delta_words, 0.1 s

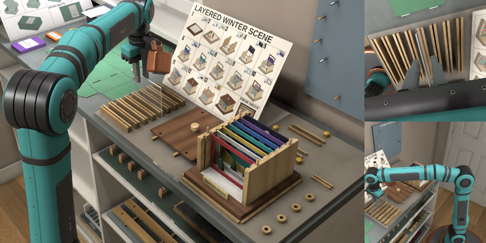R -134 758 1304, 0 100 0, 76 0 65, 22. Base. Camera 875, 0 58 81, 100 1 0

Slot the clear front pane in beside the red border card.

R left 1 close 22 B500500500
